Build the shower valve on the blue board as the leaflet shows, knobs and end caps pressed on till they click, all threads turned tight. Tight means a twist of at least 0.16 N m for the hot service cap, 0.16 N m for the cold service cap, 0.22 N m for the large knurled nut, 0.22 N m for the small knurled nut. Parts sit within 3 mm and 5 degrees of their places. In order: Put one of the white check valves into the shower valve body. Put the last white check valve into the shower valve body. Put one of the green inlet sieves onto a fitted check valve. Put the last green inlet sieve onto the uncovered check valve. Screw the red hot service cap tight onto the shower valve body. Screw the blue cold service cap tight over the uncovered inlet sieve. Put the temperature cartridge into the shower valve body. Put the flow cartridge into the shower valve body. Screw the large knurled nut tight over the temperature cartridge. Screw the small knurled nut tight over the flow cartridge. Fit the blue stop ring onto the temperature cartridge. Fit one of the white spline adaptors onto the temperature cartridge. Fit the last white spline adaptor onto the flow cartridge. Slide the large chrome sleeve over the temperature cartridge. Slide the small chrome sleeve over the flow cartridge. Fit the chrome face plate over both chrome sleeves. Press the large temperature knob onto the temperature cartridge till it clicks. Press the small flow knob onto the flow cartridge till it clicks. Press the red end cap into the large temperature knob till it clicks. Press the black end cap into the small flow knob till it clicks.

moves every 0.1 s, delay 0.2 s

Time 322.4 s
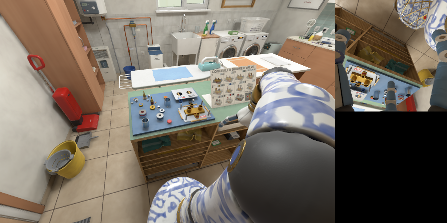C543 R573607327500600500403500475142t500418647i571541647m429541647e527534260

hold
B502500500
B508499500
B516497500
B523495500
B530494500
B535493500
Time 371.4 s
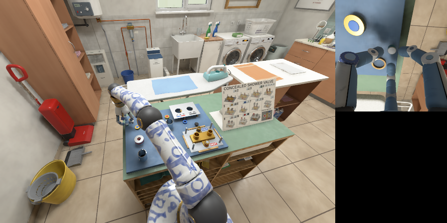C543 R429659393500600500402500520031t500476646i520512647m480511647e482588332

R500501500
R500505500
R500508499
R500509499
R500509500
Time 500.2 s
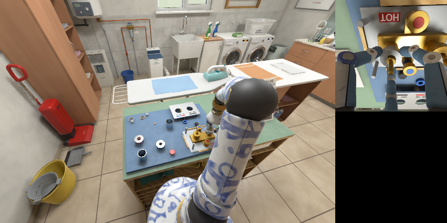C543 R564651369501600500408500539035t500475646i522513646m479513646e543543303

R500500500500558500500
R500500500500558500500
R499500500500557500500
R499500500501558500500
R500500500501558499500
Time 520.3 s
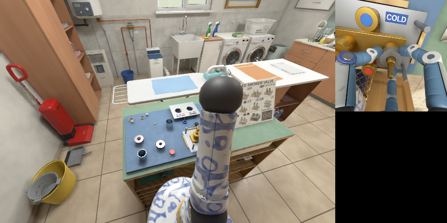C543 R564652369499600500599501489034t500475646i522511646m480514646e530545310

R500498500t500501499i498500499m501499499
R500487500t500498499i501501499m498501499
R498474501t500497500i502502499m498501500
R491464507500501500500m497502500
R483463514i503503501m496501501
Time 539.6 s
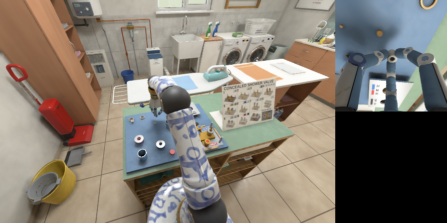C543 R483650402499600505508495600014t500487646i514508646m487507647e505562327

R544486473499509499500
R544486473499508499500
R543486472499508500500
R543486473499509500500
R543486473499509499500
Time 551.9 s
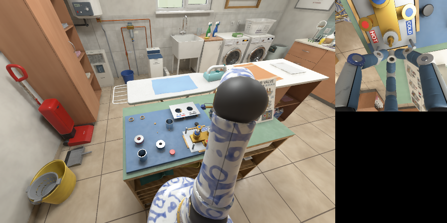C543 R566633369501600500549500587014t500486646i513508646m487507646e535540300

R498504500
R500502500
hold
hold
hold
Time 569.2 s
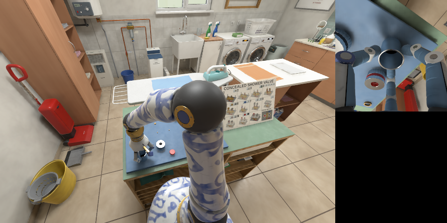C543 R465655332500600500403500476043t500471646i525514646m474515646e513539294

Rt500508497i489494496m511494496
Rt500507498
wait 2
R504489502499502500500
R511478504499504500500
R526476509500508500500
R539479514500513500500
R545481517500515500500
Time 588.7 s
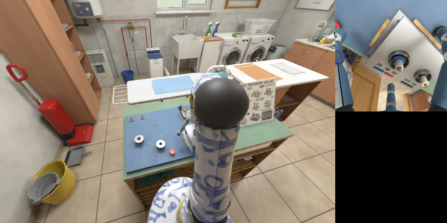C543 R532643364501600499591499542142t500415645i575543644m426543644e522538295

R455504497500487501500t500504500i490494500m510494500
R456504497500487501500t500505500i489494500m510494500
R455503497500487501500t500509500i490494500m510495500
R455503497500488501500t500510500i489494500m510494500
R456504497500488501500t500509500i489494500m510494500
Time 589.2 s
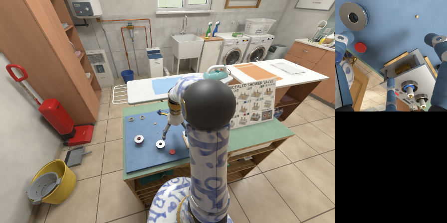C543 R506645362501600499577500564124t500425647i559534647m442533647e517539294

R456504497500487501500t500508500i489494500m510494500
R455504497501487501500t500508500i489494500m510494500
R455504497501487501500t500509500i491495500m509495500
R455504497500487501500t500510500i496497500m504498500
R456505497500488501500t500510500i497498500m504498500
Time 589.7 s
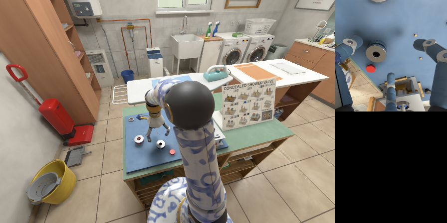C543 R481647360501600499559500580091t500439647i543525647m457525647e509541297

R459507497500488501500t500510500
R469509497500490501500t500505500i499500500m501500500
R479510498501493501500t500503499i494496499m506496499
R489506499t500502500i499500500m501500500
R497501500t500503500i497498500m503498500
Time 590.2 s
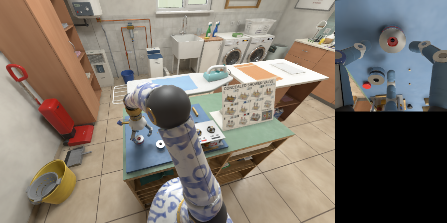C543 R459651358501600499539500592073t500454647i537522647m463522647e499546302

Rt500503500i502501500m498501500
Ri502501500
R501501500
R501507501
R501513502
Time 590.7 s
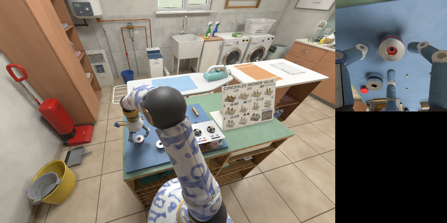C543 R456653358500600500537500593068t500457647i536521646m464521647e498547302

R500515502
R500514501
R500510500
R500506500
R500503500
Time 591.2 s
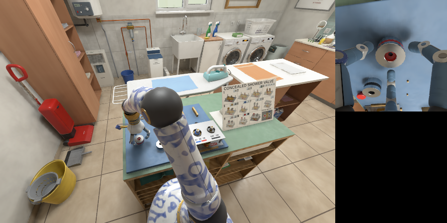C543 R456659359500600500537500593069t500457647i537521646m463521646e496549305

hold
hold
Rt500505500i495497500m505497500
Rt500511500i491495500m510494500
Rt500512500i490494500m510494500
Rt500502500i498499500m502499500
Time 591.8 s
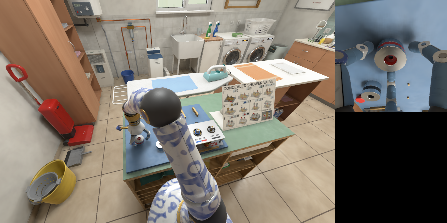C543 R456661359500600500537500593068t500458647i536521646m464521646e495550305

Rt500505498i493496498m507496498
Rt500511496i486492495m514492494
Rt500515495i482489493m518489492
Ri483490493
Rt500513496
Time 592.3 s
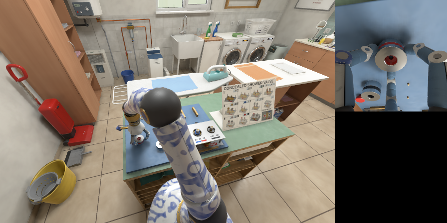C543 R456661359500600500537500593051t500466646i529517646m471517646e495550305

Rm516491494
hold
hold
R505489500500497500500
R513478501500493500500
R528477502499488500500
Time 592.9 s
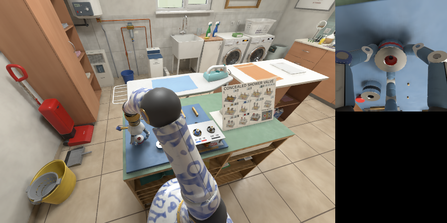C543 R456661359500600500537500593050t500466646i528516646m472516646e495550305

R542481504499482500500
R549483505500479500500
R551484505500479500500
R551485505499479500500
R551486505499479499500
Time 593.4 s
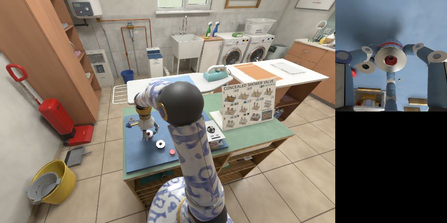C543 R473650360499600500511500599050t500466646i528516646m472516646e508543300

R551486505500479499500
R550486505500480500500
R551486505499480499500
R551486505499479499500
R550486505500479500500
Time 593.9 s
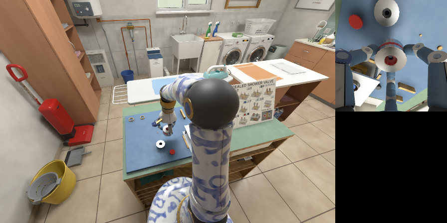C543 R501642363499600500470499596050t500466646i528516646m472516646e520538295

R550486505500479500500
R550486505500479499500
R548486505500480499500
R539489503500484499500
R529492503500488499500
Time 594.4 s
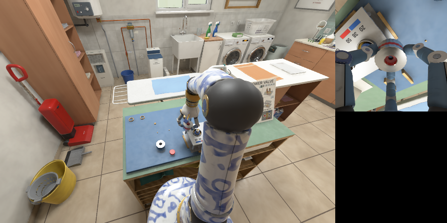C543 R530634366499600500435499576050t500466646i528516646m472516646e528537292

R515495502500494500500i485490494
R504498500500498500500
R500500499
R499500500500500499500
hold
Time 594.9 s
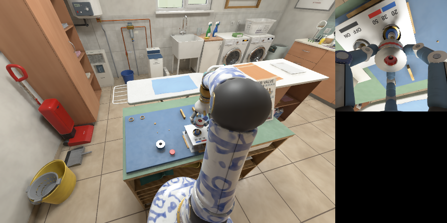C543 R543630367499600500422499562050t500466646i528516646m472516646e531537293

hold
R498507492
R496514485499500499500
R497510489
R499504497
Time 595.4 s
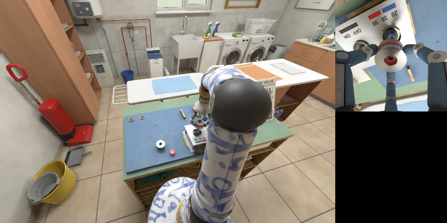C543 R543632366500600500422500562050t500466646i528516646m472516646e530537292

R500503500
R500503500
R500502500
R500501500
hold
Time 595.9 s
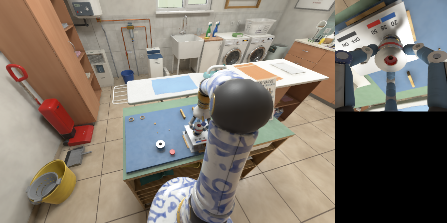C543 R542636363501600499422501562050t500466646i528516646m472516646e530537292

hold
R500500500
R500502500
R499504500
R499505500
R500505500
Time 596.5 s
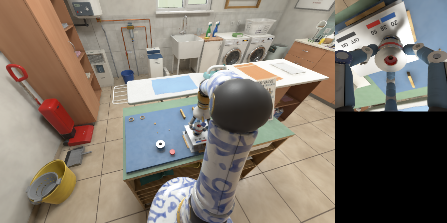C543 R542636363501600499422501562050t500466646i528516646m472516646e530537292

R500505500
R500505500
R500505500
R500504500
R500502500
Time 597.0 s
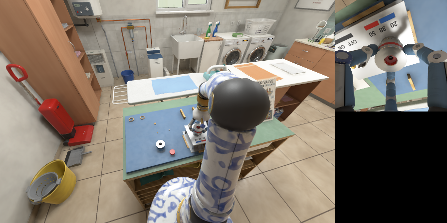C543 R542639363501600499422501562050t500466646i528516646m472516646e530538293

hold
hold
R500502500t500522492i475484488m525486489
R500503500t500527488i469481482m531483483
R500505500m531483483
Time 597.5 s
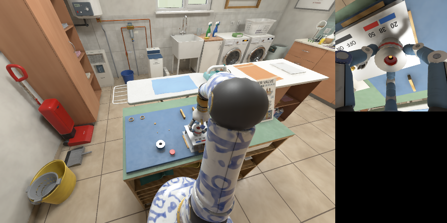C543 R542641363501600499422501562050t500466646i528516646m472516646e530538294

R500508500t500527488
R499509500
R499510500t500526489i468483483m531482483
hold
hold
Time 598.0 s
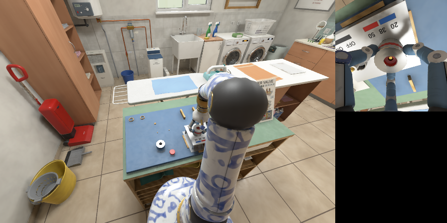C543 R542642364501600499422501562048t500467645i528515645m473515645e530538295

R500505500
R500502500
R500500500
R499498500
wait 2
Rt500520492i475486488m525486488
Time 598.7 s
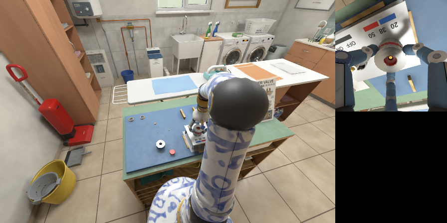C543 R542641363501600499421501562049t500467645i528515645m473515645e530538294

Rt500507498i491495497m509495497
Rt500499500i500500501m500500501
R500499500t500499500i501501500m499501500
Rt500499500i501501500m499501500
Rt500499500i502501500m499501500
Rt500497500i503502500m498502500
hold
Rm497502500
Ri502502500m497502500
hold
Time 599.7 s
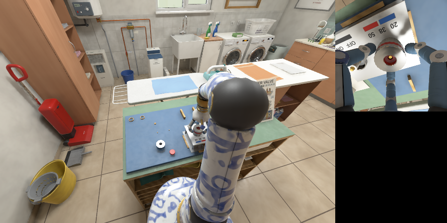C543 R542641363501600499422501562058t500461646i532518646m469517646e530538294

Rt500499501i502502501m498502501
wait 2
R500488500
R496478499501498500500
R480481495501493500500
R464490491500489500500
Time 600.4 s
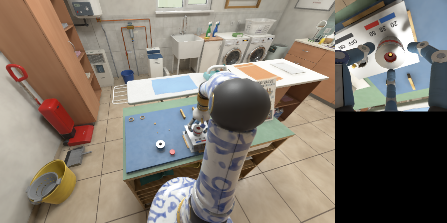C543 R542637363501600499421501562065t500460647i535520647m465520647e530537293

R456501489499487500500
R454510489499487501500
R453514489500486501500
R453514488500486501500
R454514488500486501500
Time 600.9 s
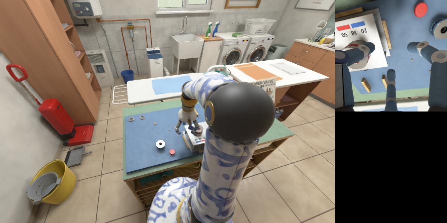C543 R520636358501600500410501543065t500460647i535520647m465520647e527536286

R455516489500487501500
R456519489500487501500
R460521490500487501500
R472521493501490501500
R484520496501493501500
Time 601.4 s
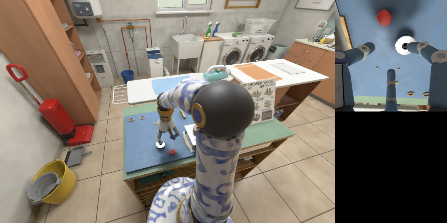C543 R495646351501600500402501518065t500460647i535520647m465520647e522537289

R493512498500496501500
hold
hold
hold
R501506501
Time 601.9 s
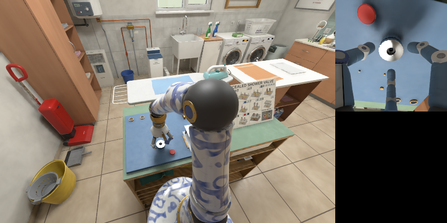C543 R488653350500600500400500508065t500460647i535520647m465520647e518538294

R501513501
R500516501
R500514500
R500509500
R500505500
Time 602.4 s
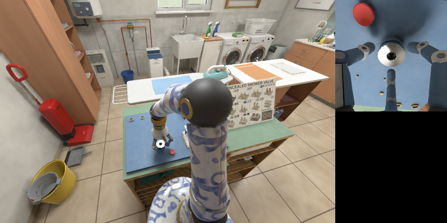C543 R488658350500600500400500508065t500460647i535520647m465520647e517540297

R500503500
hold
hold
Rt500503500i497499500m503498500
Rt500509500i493496500m507495500
Rt500512500i489494500m511494500
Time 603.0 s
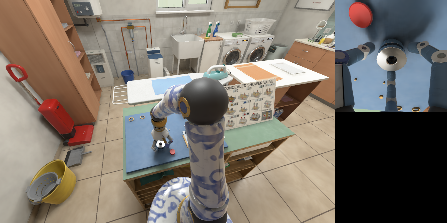C543 R488661350500600500400500508065t500460647i535520647m465520647e517540299

Rt500502499i498498499m502499499
Rt500506498i491495497m509495497
Rt500511496i485491494m514492494
Rt500516495i480489492m519489492
Ri482489493
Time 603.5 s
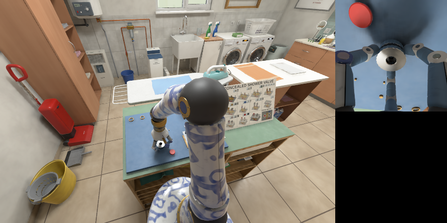C543 R488661350500600500400500508047t500468646i528516646m473515646e517540299

hold
hold
R500487500500501500500
R501473500500504500500
R502461500500510500500
R505454501500515500500
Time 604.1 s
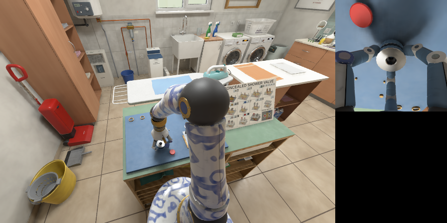C543 R488658350500600500400500509045t500469646i526516646m474515646e517540297

R515454504500516500500
R526461508499517500500
R537473511499517500500
R545484513499517499500
R548491513500516499500
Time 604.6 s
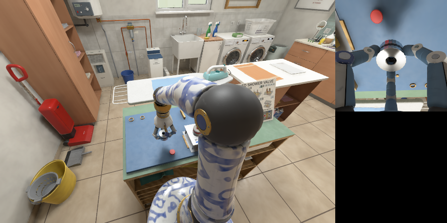C543 R495636352499600501406499534045t500469646i526516646m474515646e522535284

R549495514500516499500
R549496514500517500500
R549496514500517500500
R549496514500516499500
R549497514500516499500
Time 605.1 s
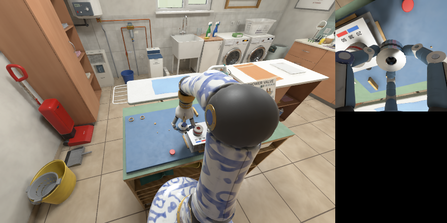C543 R522630360499600500422499563045t500469646i526516646m474515646e527535284

R549497514500517499500
R548497514500517499500
R548497514501516499500
R547499513501515499500
R538503510500513499500
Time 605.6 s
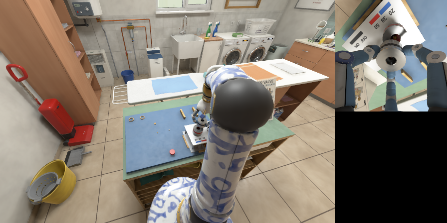C543 R549628367499600500446500584045t500469646i526516646m474515646e531538293

R524506507500509499500
R512505504501505499500
hold
hold
hold
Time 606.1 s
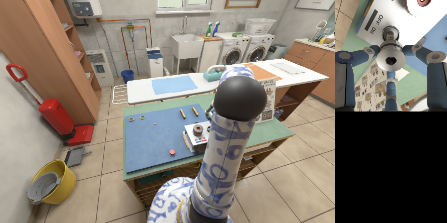C543 R567630372500600500465500593045t500469646i526516646m474515646e536541301

hold
R495507493499500500500
R490514487498500499500
R493511491
R497505497
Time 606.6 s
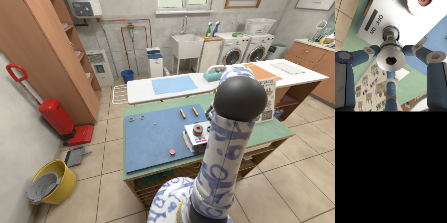C543 R566632371500600500465500594045t500469646i526516646m474515646e535541301

R500503500i483488493m518491493
R500503500
R500503500
hold
hold
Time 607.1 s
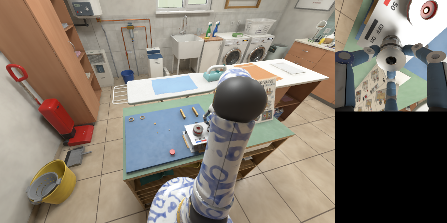C543 R564635369502600499465502594045t500469646i527515646m475515646e535540300

hold
R500501500
R500503500
R500505500i482490493m516490494
R500505500
R500505500
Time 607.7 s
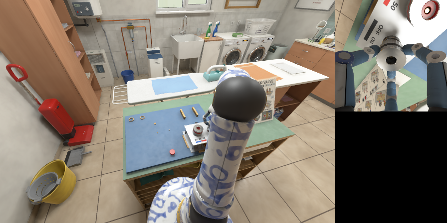C543 R564637369501600499465502594045t500469646i527515646m475515646e535541301

R500505500
R500504500
R500505500
R500504500
hold
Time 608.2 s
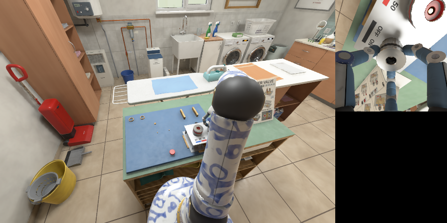C543 R564640369501600499465502594045t500469646i527515646m474515646e535541302

hold
R500501500t500518493i479487490m521488490
R500503500t500527488i469481482m531482482
R500505500t500528487i468480481m532482481
R500507500i468480481m532482481
R499509500
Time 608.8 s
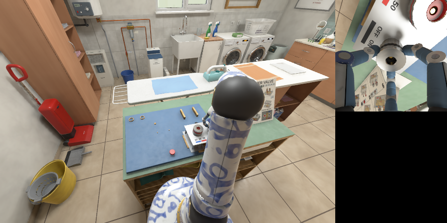C543 R564641369502600499465502594044t500470646i526515646m475514646e535541303

R499510500
Ri467481481m532481481
R499508500
R499505500
R499501500
R499499500
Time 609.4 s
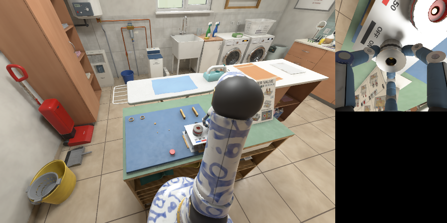C543 R564642369502600499465501594043t500470645i526515645m475514645e535542303

R499498500
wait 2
Rt500514495i482490493m518490493
Rt500499500i499500500m501500500
Ri501500500m499500500
Rt500499500i501501500m499501500
Rt500499500i501501500m499501500
Rt500498500i502501500m499501500
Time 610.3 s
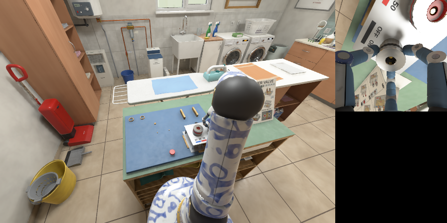C543 R564641369501600499465502593048t500467646i528516646m472515646e535541302

Rt500495500i504502500m495503500
Rt500495500i504502500m495504500
Ri504502500m496503500
hold
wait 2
R500488500500499500500
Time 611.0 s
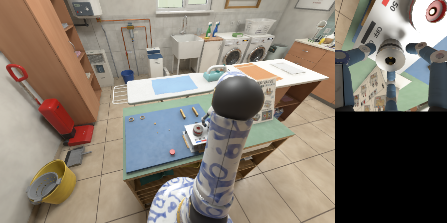C543 R564641369501600499465502594061t500462646i533519646m467519646e535541302

R498476498500498500500t500502500i498499500m502499500
R487471493500494500500t500504500i496498500m504498500
R474473487500490501500
R463485482500488501500t500504500i497498500m504498500
R458498478499488500500t500504500i497498500m504498500
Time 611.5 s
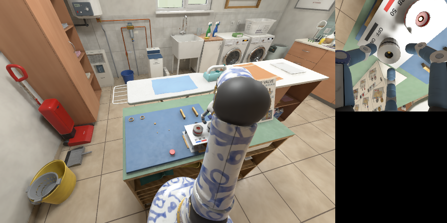C543 R560631367501600499458501591056t500464646i531518646m469518646e534539297

R457505478499488500500t500504500i497498500m503498500
R456508478500488501500t500506499i492495498m508495498
R455508478500487501500t500501500i500500501m501499500
R456508478499487501500t500504499i495497499m506496498
R456509478499488501500t500499501i502501501m497501501
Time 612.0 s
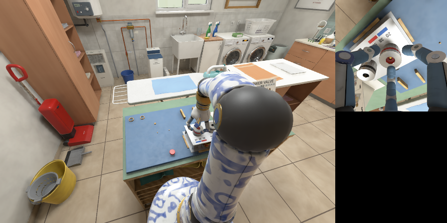C543 R536631355501600500438501579042t500471646i525514645m476514646e529535282

R457511479500488501500
R460517480500488501500t500498501
R464525482499488501500
R473534487499488501500
R482540491500488501500
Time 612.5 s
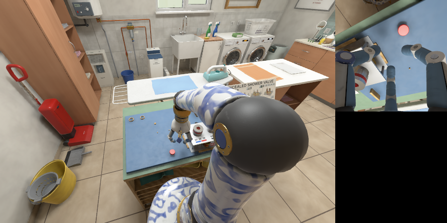C543 R512639343501600500421501562044t500470647i526515646m474515646e527534274

R491536496500490502500
R497527499500493501500
R500514500
R500504500501499501500
hold
